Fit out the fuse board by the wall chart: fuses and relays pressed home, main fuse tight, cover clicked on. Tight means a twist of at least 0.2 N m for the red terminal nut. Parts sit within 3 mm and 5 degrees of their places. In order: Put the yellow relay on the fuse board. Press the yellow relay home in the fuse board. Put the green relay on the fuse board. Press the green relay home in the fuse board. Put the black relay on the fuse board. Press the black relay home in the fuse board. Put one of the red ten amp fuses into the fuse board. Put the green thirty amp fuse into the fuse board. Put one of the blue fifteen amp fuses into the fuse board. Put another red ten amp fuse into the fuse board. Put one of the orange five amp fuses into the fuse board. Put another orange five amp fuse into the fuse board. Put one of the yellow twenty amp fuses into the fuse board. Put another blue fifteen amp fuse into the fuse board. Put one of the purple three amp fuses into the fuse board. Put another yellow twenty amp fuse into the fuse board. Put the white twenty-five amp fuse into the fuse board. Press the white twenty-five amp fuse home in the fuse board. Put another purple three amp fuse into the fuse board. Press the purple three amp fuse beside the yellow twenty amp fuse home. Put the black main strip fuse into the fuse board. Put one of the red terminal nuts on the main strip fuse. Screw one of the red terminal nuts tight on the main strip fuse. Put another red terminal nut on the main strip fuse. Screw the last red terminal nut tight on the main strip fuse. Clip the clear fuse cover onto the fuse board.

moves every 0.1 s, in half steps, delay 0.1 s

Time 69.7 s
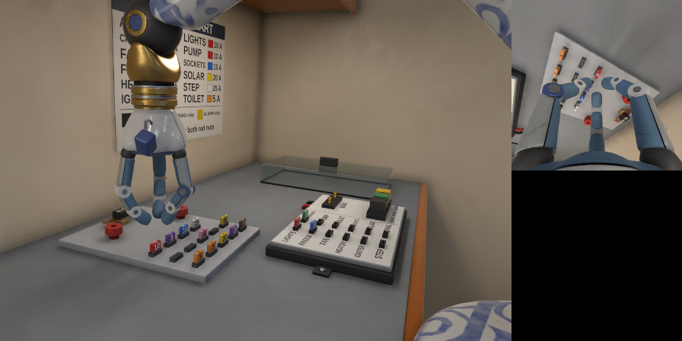C512 R468544377501600500407501537018t500483646i514508646m485508646e538450352

hold
hold
hold
R502508500
R502516500
R502522498
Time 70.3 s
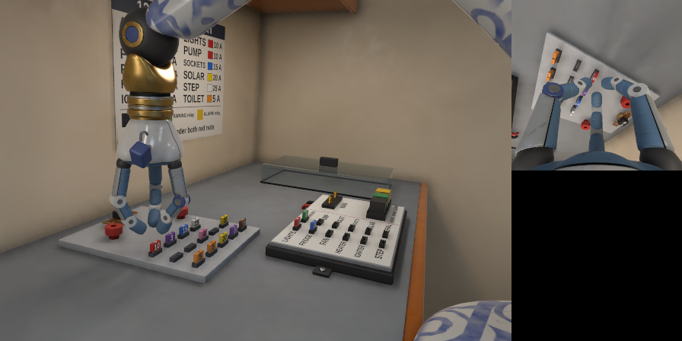C512 R467547377500600500407500537018t500483646i514508646m485508646e537451352

R502524498t500502500i498499500m502499500
R500522500t500504500i497498500m504498500
R500518500t500504500i496498500
Rt500504500i496498500m504498500
Rt500504500i496498500m504498500
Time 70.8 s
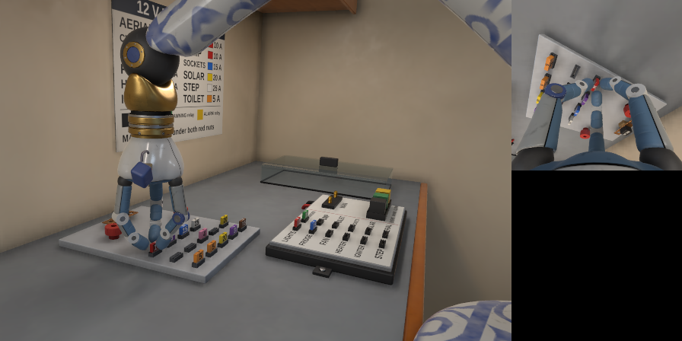C512 R467553377500600500407500537012t500486646i512507646m488507647e535453353

Rt500499500i496497500m504497500
Rt500502499i497498498m503497498
Rt500507496i493495495m508495495
Rt500512494i490493492m511493492
R500492500t500512494i491493494
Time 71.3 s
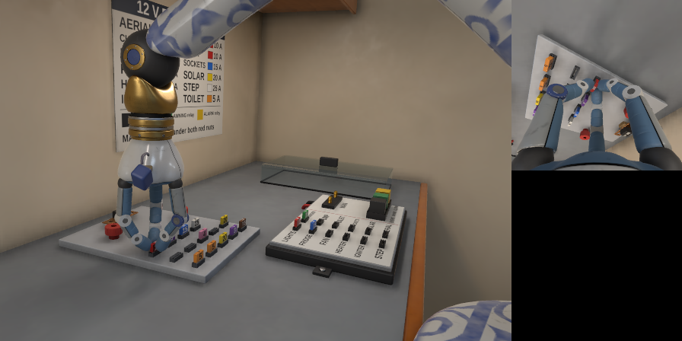C512 R467553377500600500407500537005t500487647i508505645m492505646e535453353

R500484500t500511495i490493494m510493494
R500480500m509493494
R500482500
hold
R500496500
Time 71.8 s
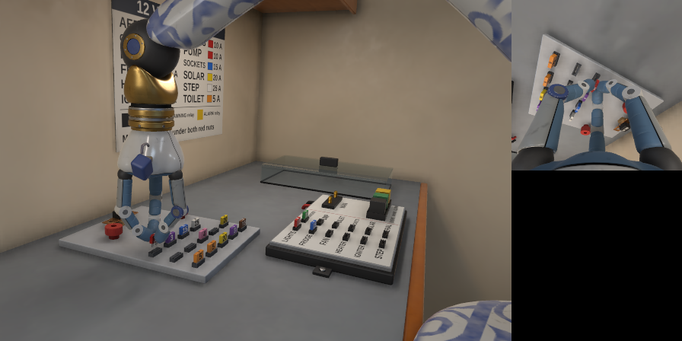C512 R467550377500600500407500537002t500489646i506505645m494505645e536452352

hold
hold
R511490506t500519489i481488485m519487485
R526480514t500529480i470481471m530481470
R548466523t500532475i466479464m534479463
R569458533t500532475i467479464m534479463
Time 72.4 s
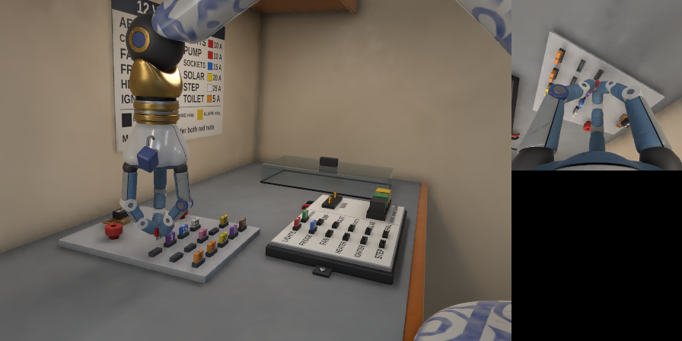C512 R470547379500600500407500538000t500490646i505505644m495505644e539450352

R589464543498502500500
R600478550
R605490553500502498500t500531477
R607496554500502498500
R610498552500502498500
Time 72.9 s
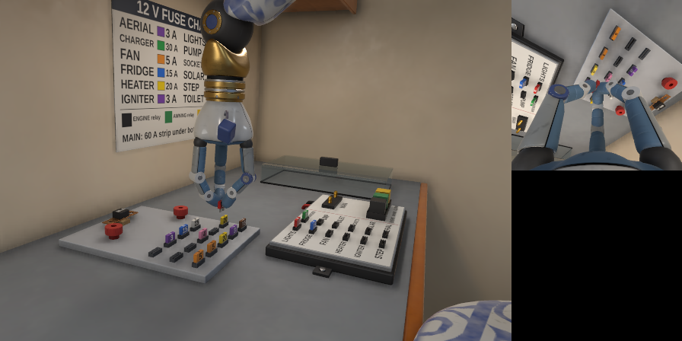C512 R493540390499600500408499539000t500491645i504505644m495505644e555440352

R607500554
R608500552500504498500
R604502551
R591508544
R570518535
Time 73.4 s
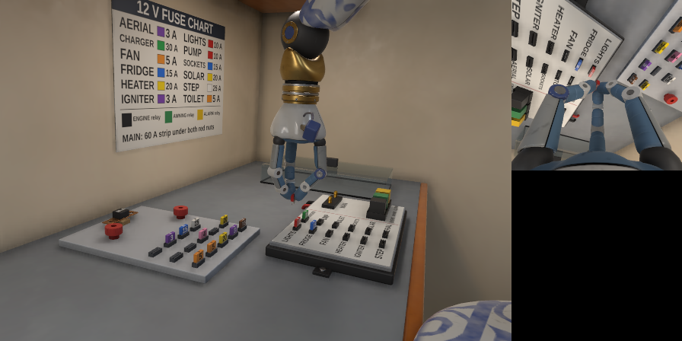C512 R522540405499600501409499541000t500491645i504505644m495505644e568435352

R542526521
R518528510
R503518503500502500500
hold
hold
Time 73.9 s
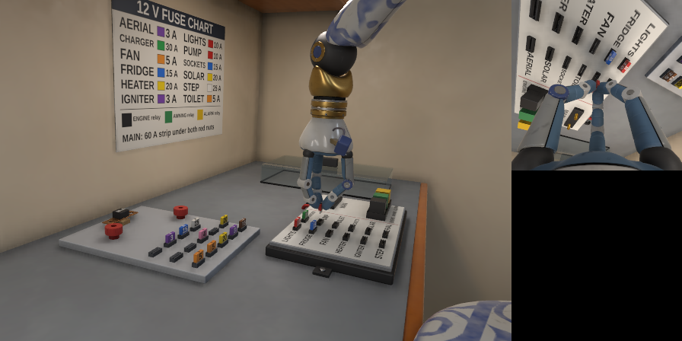C512 R532546410500600500409500541000t500491645i504505644m495505644e570436355

R500500500
hold
R500508502
R500516502500498500500
R500518502
R500516500
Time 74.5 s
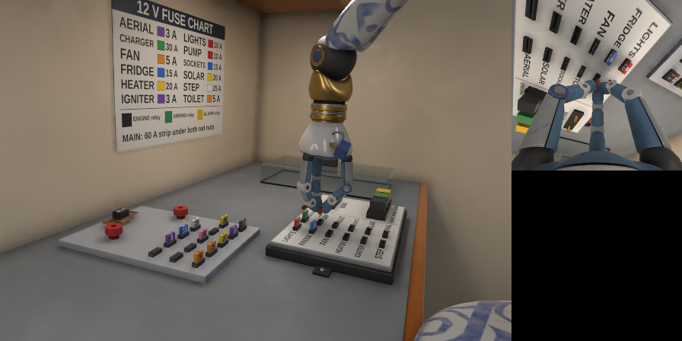C512 R532548410500600500409500541000t500491645i504505644m495505644e569436356

R500514498
R500516500
R500520500
R500520500
R500516500
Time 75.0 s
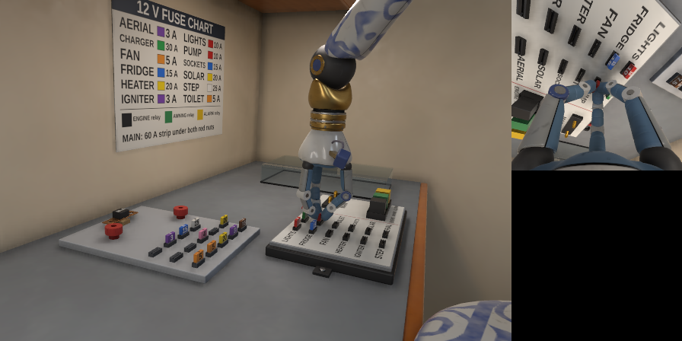C512 R532551410500600500409499541000t500491645i504505644m495505644e568437358

hold
hold
R500506502t500517490i481487485m520487485
R498500502t500499500i499500500m501500500
R498500502i500501500m499500500
Rt500499500i501501500m499501500
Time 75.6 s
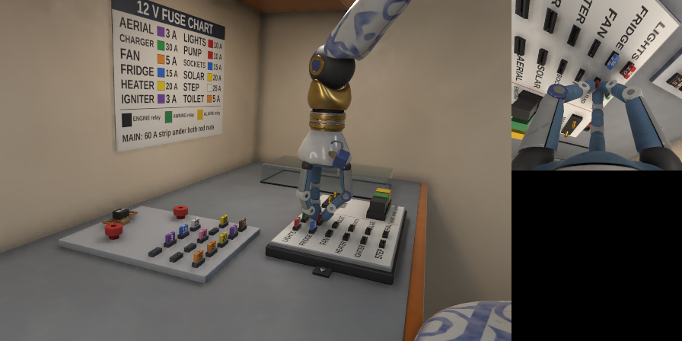C512 R532551410500600500409500541003t500488646i506506644m494506645e568437358

R500502500t500500499m499501499
Rt500499499i501501499m499501499
Rt500498499i502501499m499501499
R500496500
R500482500
R498468498t500499501i503501501m497501501
R488456491t500498501i505501502m495501502
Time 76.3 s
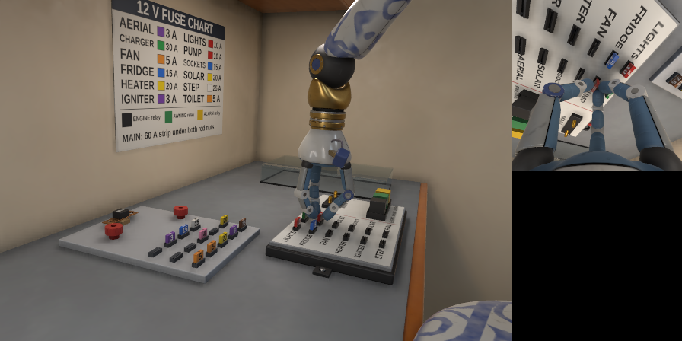C512 R532549410500600500409500541009t500485645i508508644m491507644e569437357

R470454479t500498501i505501502m495501502
R443470461t500498501i504500502m496501502
R419488446500498500500i503500501
R405498437500496500500i502500501
R398500431m499500500
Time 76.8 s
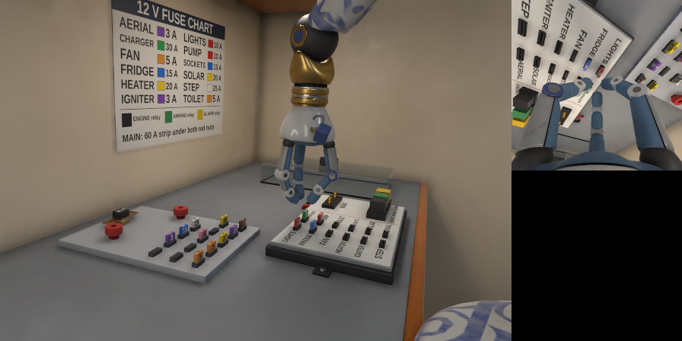C512 R520541402500600501408500540017t500483646i514508646m486509646e567435351

R395500428500498500500
R397502429498496500500
R409508436
R427518448500498502500
R454526468
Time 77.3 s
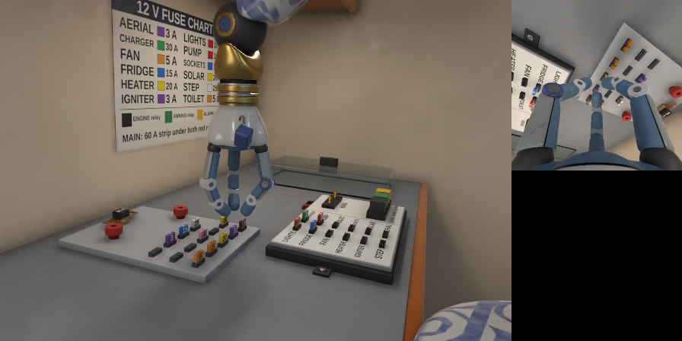C512 R494542384501600500407501538018t500483646i515509646m485509646e555438349

R479530485
R495520497
hold
hold
hold
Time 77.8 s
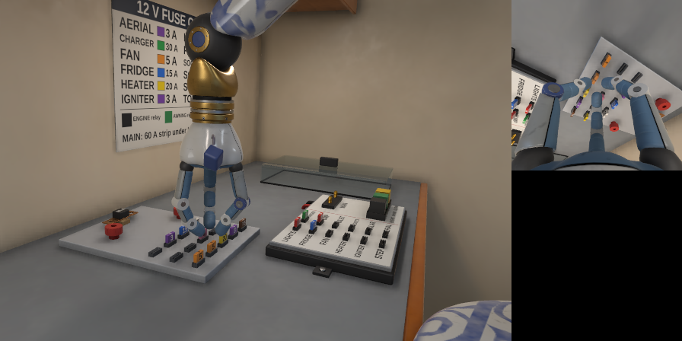C512 R487547379500600500407500537018t500483646i515509646m485509646e550441350

R500508500
R500516502
R500522502
R500522500t500502500i498499500m502499500
R500520500t500504500i496498500m504497500
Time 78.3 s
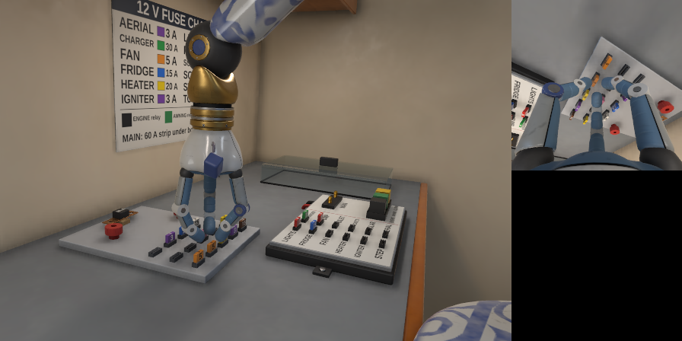C512 R487550379500600500407500537018t500483646i515509646m485509646e549442351

R500516502t500504500
Rt500504500i496498500m504497500
R502502500t500504500i496497500m505498500
Rt500499500i496497500m505498500
Rt500502499i497498498m503498498
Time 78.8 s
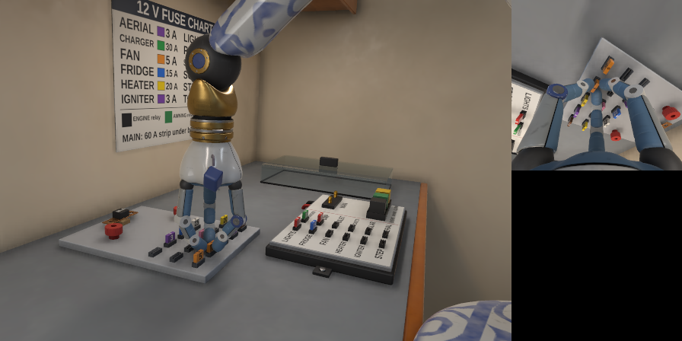C512 R487553379500600500407500537009t500487647i511506647m490506647e547443352

Rt500507497i492495495m506495495
R500498500t500511495i488493492m511493492
R500492500t500511494i489493492m511493492
R500484500t500511495
R500480500
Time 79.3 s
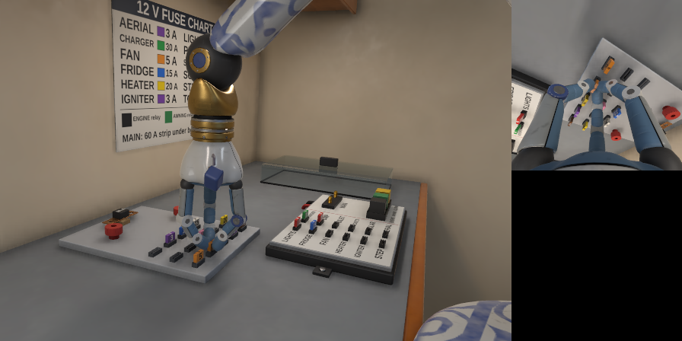C512 R487553379500600500407500537002t500488646i506505645m494505645e548443351

R500482500i491493494
Rm510492494
R500496500
hold
hold
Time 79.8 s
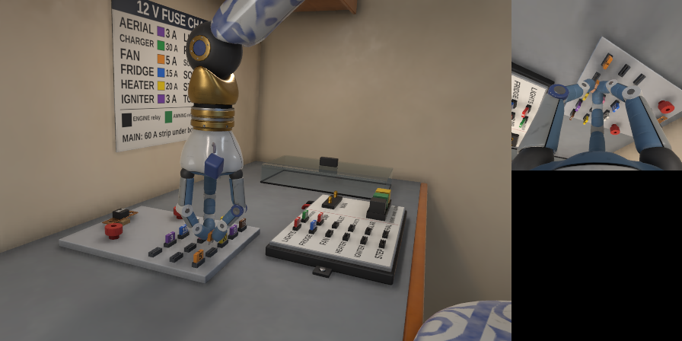C512 R487549379500600500407500537002t500489646i506505645m494505645e549442351

R511490504t500514492i486490490m514490489
R527478510t500524484i475484478m526483477
R554464518500502500500t500532475i466479463m535478462
R576458526t500532475
R597466535500502500500
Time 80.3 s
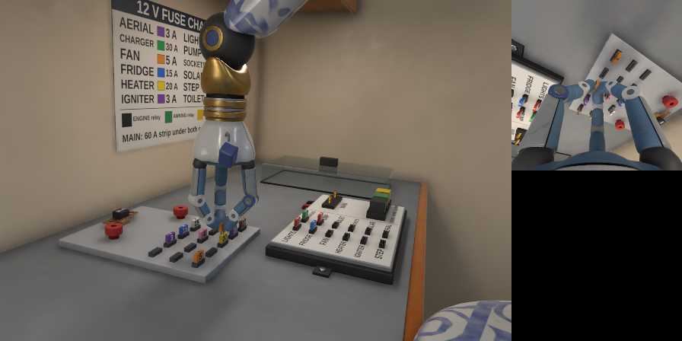C512 R493545382500600500407500538000t500490645i505505644m495505645e554439349

R610480540500504498500t500531477
R616490543498504498500
R614498543
R599508535500502498500
R580518527500504498500
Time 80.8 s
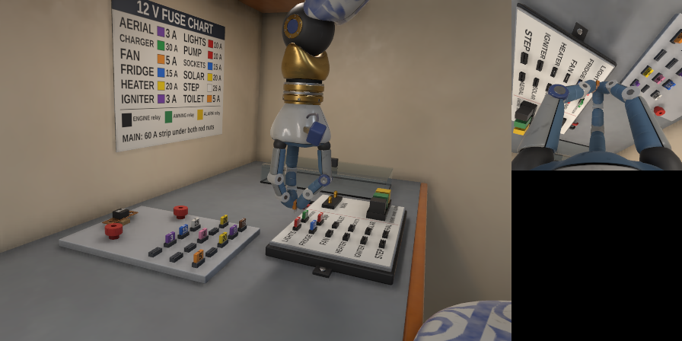C512 R522540392499600500408499540000t500491645i505505644m495505644e570432345

R550526517
R523530509
R505520503
hold
hold
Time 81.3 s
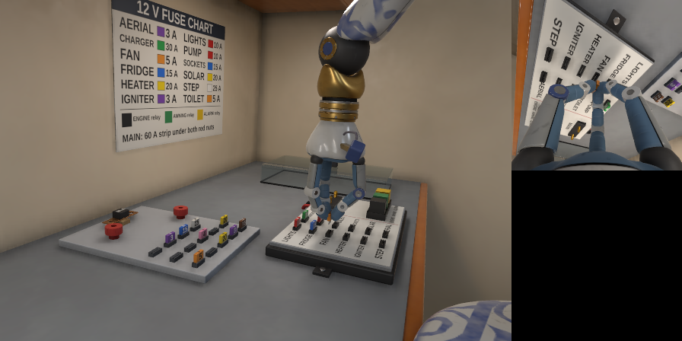C512 R533546397500600500409500542000t500491645i505505644m495505644e572432347

R500508500
R502518500
R502518500
R500516500
R500514500
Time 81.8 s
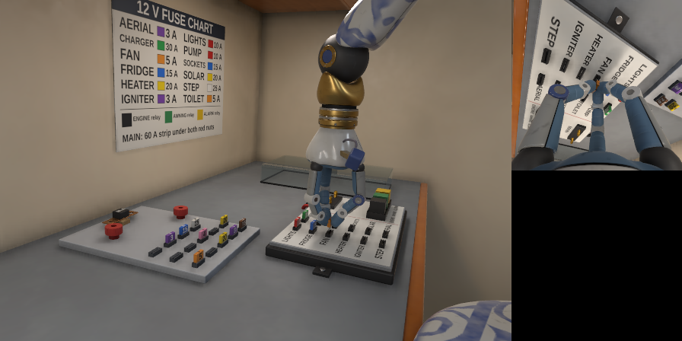C512 R534549397500600500409500542000t500491645i505505644m495505644e571433348

R500516500i467478464
R500518500
R500520500
R500520500
hold
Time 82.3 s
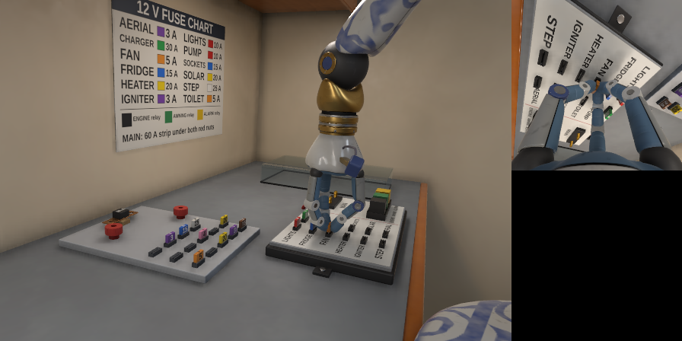C512 R534551397500600500409500542000t500491645i505505644m495505644e570433350

hold
R498506500t500517490i480487485m520487485
R498498500t500501500i499500500m501500500
Rt500499500i501500500m499500500
Rt500499499i501501499m499501499
R500500500t500499499i501500499m499500499
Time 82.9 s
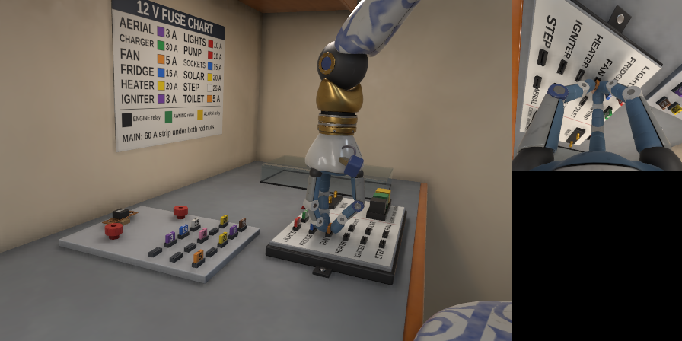C512 R533551397500600500409500542004t500488646i506506645m494506645e570433349

Rt500498499i502501499m499501499
Rt500498500i502501500m498501500
R500498500
R500484500t500501500m499500500
R498466500t500499501i503501501m496501501
R483454492t500498501i505501502m495501501
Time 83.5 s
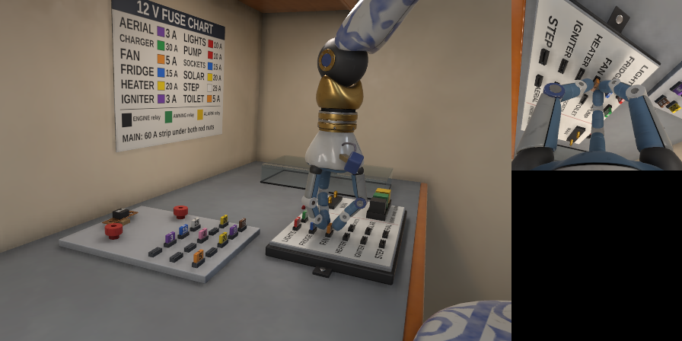C512 R533549397500600500409500542009t500486645i509508644m491508645e571433349

R465454482500498500500t500497501i505501502m495501502
R435470468
R410488454500498500500i502500501m498500501
R393498445500498500500
R388500441500496502500
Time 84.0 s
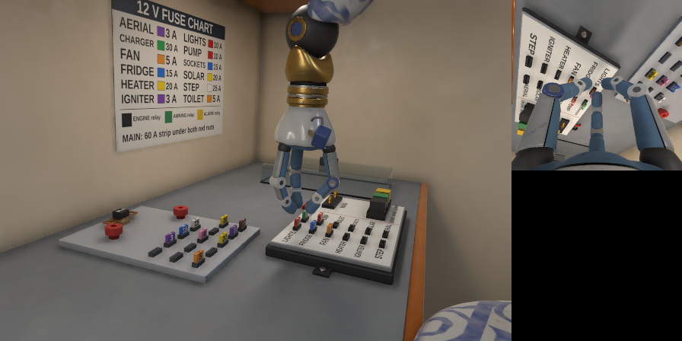C512 R518541389501600500408500540017t500483646i514509646m486508646e569432344

R386502441500496502500i501500500
R387502443
R397508447500498502500
R417516456
R448526475500498502500
